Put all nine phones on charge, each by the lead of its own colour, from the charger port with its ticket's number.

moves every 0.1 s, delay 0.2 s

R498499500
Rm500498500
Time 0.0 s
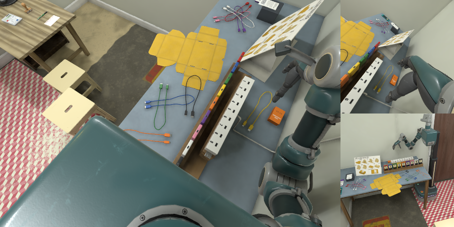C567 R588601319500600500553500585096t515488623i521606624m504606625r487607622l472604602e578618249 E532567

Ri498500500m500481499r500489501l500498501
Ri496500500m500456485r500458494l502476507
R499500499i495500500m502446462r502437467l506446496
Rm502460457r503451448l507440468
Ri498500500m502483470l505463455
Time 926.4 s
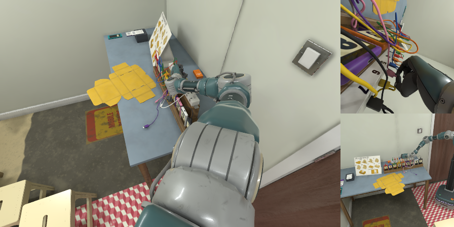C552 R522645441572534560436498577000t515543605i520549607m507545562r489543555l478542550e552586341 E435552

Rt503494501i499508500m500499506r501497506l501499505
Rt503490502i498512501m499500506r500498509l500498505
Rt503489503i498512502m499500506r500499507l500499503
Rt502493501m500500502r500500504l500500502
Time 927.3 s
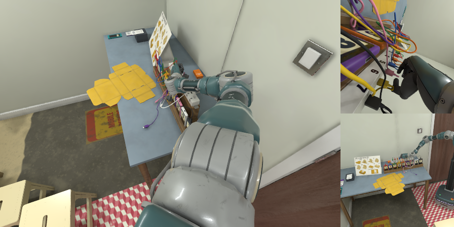C552 R522645440572534560436498577006t518532607i518562608m506544573r490540566l479540558e552584341 E435552

R501502498
Rt500501499
hold
Rl501499500
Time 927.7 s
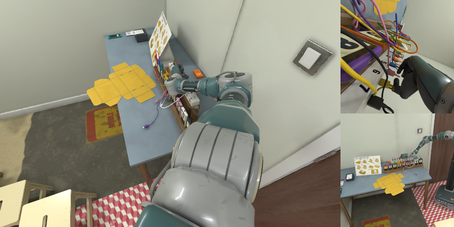C552 R522646440572534560436499577005t517533607i518562608m506544574r490540566l478540559e552585341 E435552

R500500499t501500500
Rt502500500
R500500499t501504501i500495500
hold
Rt501504500i501494500
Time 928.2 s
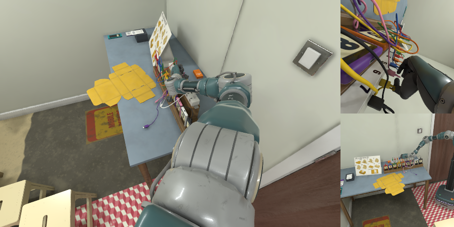C552 R522646440572534560436499577004t517533606i518561608m506544574r490540566l479539559e552585341 E435552

Ri501494499
Ri501494499
Rt501502499i500495499
Rt501503500i500501500
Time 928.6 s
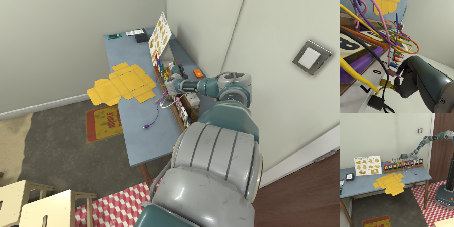C552 R522646440572534560436499577000t516536607i519555608m506544574r490540566l479539559e552585341 E435552

Rt501504500i500501500
Rt502506496i501493496m500500499r500500499
Rt503511493i503486492m500500497r500500497l500500498
Rt504516489i504482488l501500497
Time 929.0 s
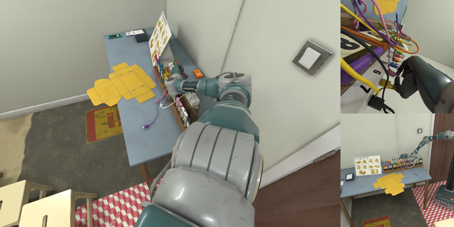C552 R522646440572534560436499577000t516538607i519554609m506544574r490540566l479539559e552585341 E435552

Rm500500497r500500497
Rm500500497r500500497l501501497
Rm500500497r500500497
Rm500500497r500500497l500500498
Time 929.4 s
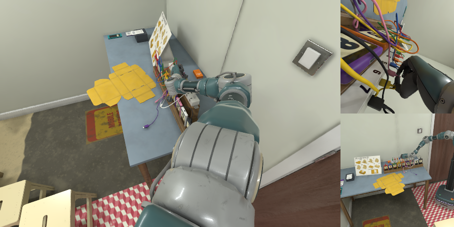C552 R522646440572534560436499577000t517538605i519551607m506544570r490540563l479539556e552585341 E435552

Rm500500497r500500497l500500498
Rm500500497l500500498
R500500500m500500497r500501498l500501498
R500500501500500499500r500501498
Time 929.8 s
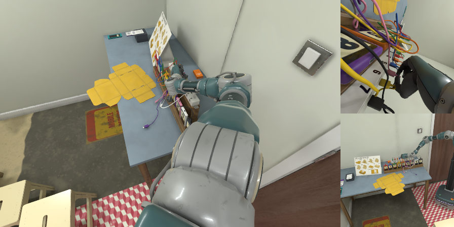C552 R522646440572534560436499577000t517538605i519551607m507544567r490540560l479539554e552585341 E435552

R501502501m500501498l500501499
R501505500r500501499l500501499
R501508499
R501510499i503485490r499501499
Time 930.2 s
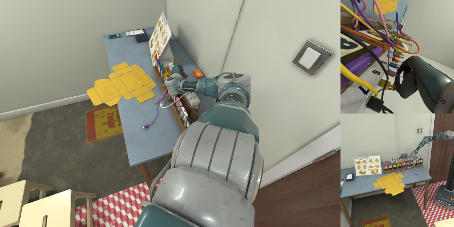C552 R522646442572533560436499577000t517538605i519551607m507544563r490541557l479541552e551586341 E435552

R501511498r499501499l500501500
R502510498499500500500
Rt503515492r500502499
hold
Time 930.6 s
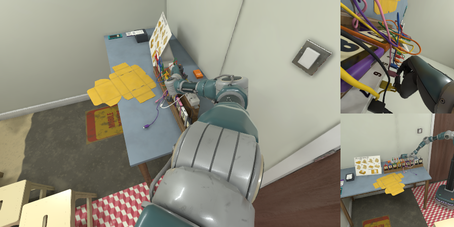C552 R522647443573533560436499577000t517539605i520551607m507545563r490542556l478542551e550588341 E435552

hold
hold
hold
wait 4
R500505497
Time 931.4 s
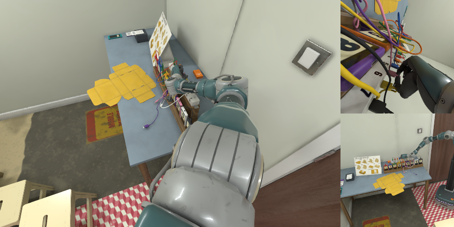C552 R522647443572534560437499577000t517539605i520551607m507545563r490543556l478542551e550588341 E435552

R500503498
R501501498t502510495i502491494m500500502r500499502l500499501
R501500498t501501499i500502499m500499506r500497506l501498505
Rt501495502i499509501m500499509r500498508
Rt501494502i498510501m500499505r500499507l500499503
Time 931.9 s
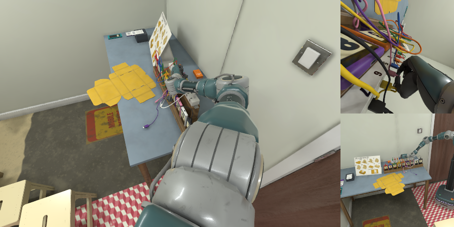C552 R522647442572534560436500577000t516538605i519552607m507544565r490542558l478541553e551587341 E435552

Rt502494502i499509501m500500502l500500502
Rt502496501i499503500m500500502r500500502
Rl500500502
Rt502498500i500499500m500500502
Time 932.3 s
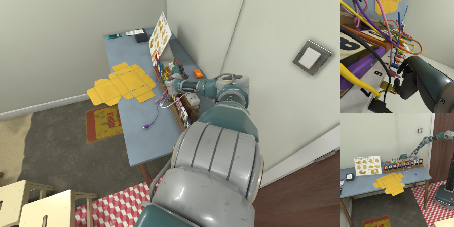C552 R522647442573534560437500577005t516533606i518562608m507544571r490541565l478540557e551587340 E435552

R500497497t503499500m500500502
R498486496l501500501
R494475493e506479506
R486472485499500503500t501501500e506470509
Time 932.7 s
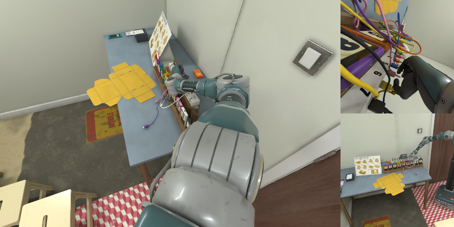C552 R522646441573534560436500577006t518531607i518562608m507543574r490541565l478540558e552585341 E435552

R479478474495501507500t499502500l500499501e506470508
R473489465489501513500
R471499461484501519500
R472504461482501522500t499500500e511487497
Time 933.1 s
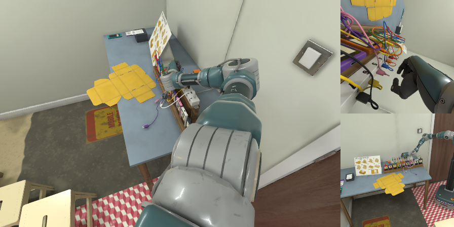C552 R515638434570542558437499577005t519532607i518561608m507543574r490541566l479539559e554575344 E435552

R475505465482501522500t499500500e519510487
R479510467482501523500e519520484
R477518467482500524500
R476528467482500524500
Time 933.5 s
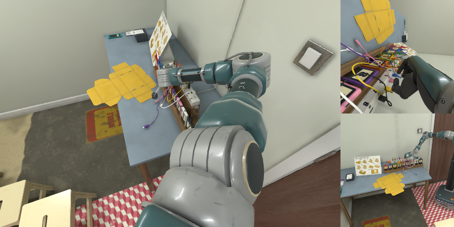C552 R502642417550577540437500578005t517533607i518561608m507543574r490541566l478539559e561571341 E435552

R476536468483500523500
R477541469483501522500
R479545470484500521500
R480545472484500520500
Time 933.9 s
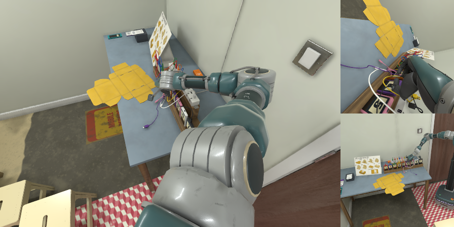C552 R491657403521596517437500578005t517533607i518561608m507543574r490541566l478539559e563581336 E435552

R481545474484500520500
R483541477485500519500
R486537481487500517500
R490531486491500513500e486507505
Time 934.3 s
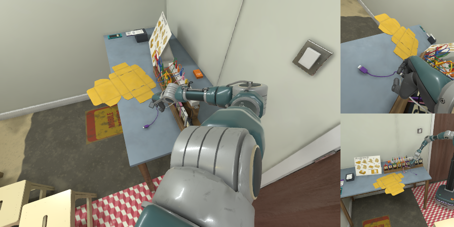C552 R482676391494600494437501578005t517533607i518561608m507543574r490541566l478539559e561590333 E435552

R492526490496501508500e487511502
R494518492498501503500e490512499
R496508493499500501500
hold
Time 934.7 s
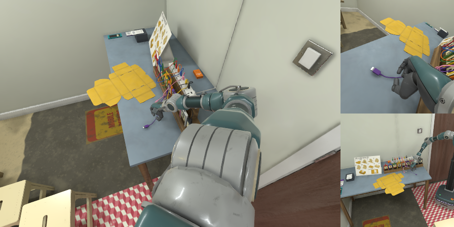C552 R478688387481597485438500578005t517533607i518561608m507543574r490541566l478539559e556594333 E435552

hold
hold
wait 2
R499498497
hold
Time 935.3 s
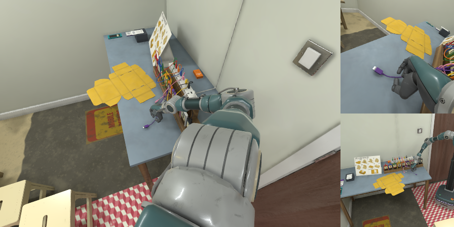C552 R477688387481597485437500578005t517533607i518561608m507543574r490541566l478539559e556595333 E435552

hold
hold
R493501493500501500500t500494501i499506500
R485504488t500493500i499507500
R479507483501502500500
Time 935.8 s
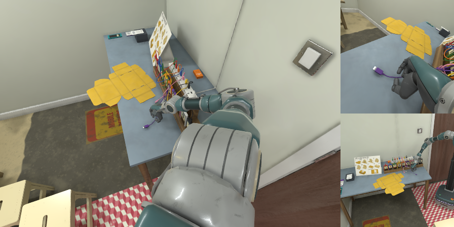C552 R477688386481597485437500578005t517532607i518562608m507543574r490541566l478539559e556596333 E435552

R477509482501503500500
R479512483
R484514487
R492514493501501500500
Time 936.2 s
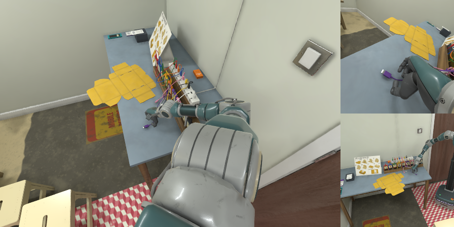C552 R469692380480597486440500580015t517526607i517568608m507543574r490541566l478539559e552607326 E435552

R498512497
R501507499
R501501499500500500500
Rt499499500
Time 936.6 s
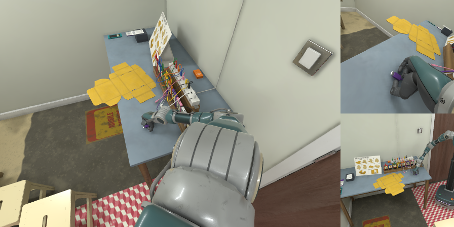C552 R466697378480597487441499581015t518526606i517568608m507543574r490541566l478539559e550611324 E435552

hold
Rt499503500i500497500
Rt500504500i501495500
hold
R500501498t500503500i501495500
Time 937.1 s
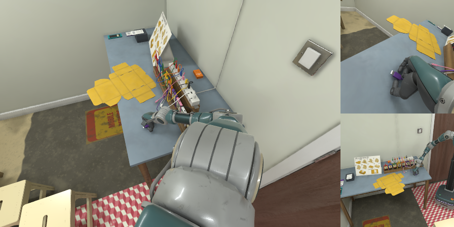C552 R466697379480597487441499581013t518527606i517567608m507543574r490541566l478539559e549611324 E435552

Ri500495500
Rt499502501i500495500
Rt500503501i501495500
Rt500504500i500498500
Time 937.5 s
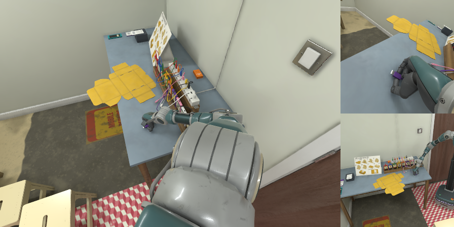C552 R466697378480597487441499581007t518530606i518561608m507543574r490541566l478539559e549611324 E435552

Rt500502499i500498498
Rt500505498i501495497m500500497r500500497l501500498
Rt501507497i502492496
Rm500500497r500500497l501500497
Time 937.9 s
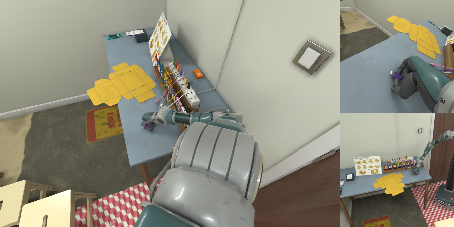C552 R466697379480597487441499581005t518531606i518559608m507543574r490541566l478539559e549611324 E435552

Rt500507497i501491496m500500497r500500497
Rm500500497l501500497
Rm500500497r500500497
Rt500509496i502489495m500500497l500500498
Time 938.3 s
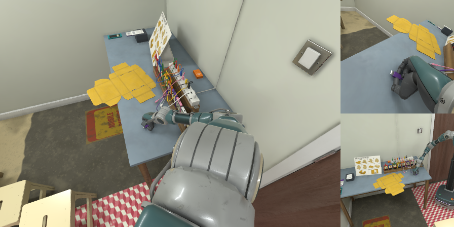C552 R466697378480597487441499581003t518533606i518559607m507544569r490540561l479539556e549611324 E435552

Rt501515492i503483490m500500497r500501497l500501498
Rt502519489i504480487m500500497
Rt502520489i504480487l500501498
R500500498m500501498r499501498
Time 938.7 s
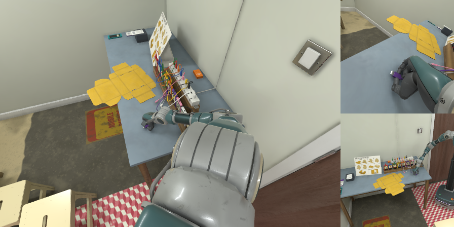C552 R466697379480597487441499581002t518533606i519558607m507544566r490541559l479539553e549611324 E435552

Ri504480487l500501499
hold
R500499498
R499491498
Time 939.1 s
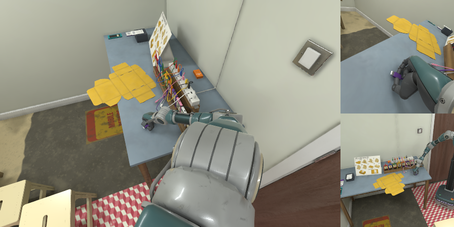C552 R466697378480597487441499581002t517534606i518558607m507544563r490542556l478541551e549611324 E435552

R498480498t502518490i504481488m500501499r500501499l500501499
R496466497t502514493i503485492
R494456497t501509495i502489494m500501498r500501499
R492446500500502502500t501509496i502489494m500500499r500501499
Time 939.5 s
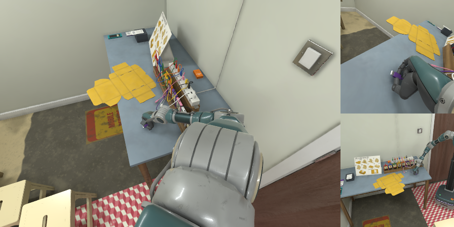C552 R465694378480597487441499581002t517534606i518558608m507545563r490542556l478541551e551610324 E435552

R491439505500504503500t501510495i502488493r500501500
R490436509501505505500m500500501
R490435514503506506500t501512494i503486492
R491436517504507507500t502514492i504484490
